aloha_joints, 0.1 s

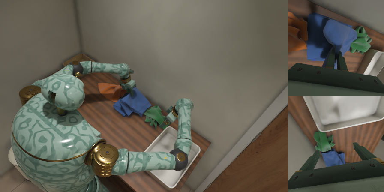R joints 84 50 -71 84 131 -106 -24, 546 -270 215, 0 34 -94, -100 0 0, 108. L joints 89 17 -92 60 120 -77 63, 615 61 134, 7 -34 -94, 1 -94 34, 9. Torso joints 319. Base. Camera -182 -524 1249, 57 34 -75, 61 -79 10
[1.560, 0.295, -1.610, 1.039, 2.092, -1.353, 1.091, 0.08, 1.473, 0.876, -1.233, 1.458, 2.280, -1.848, -0.427, 0.98, 0.319, 0.000, 0.000, 0.000]

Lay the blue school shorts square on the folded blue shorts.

[1.513, 0.341, -1.579, 1.033, 2.104, -1.329, 1.015, 0.05, 1.473, 0.876, -1.233, 1.458, 2.280, -1.848, -0.427, 0.98, 0.319, 0.000, 0.000, 0.000]
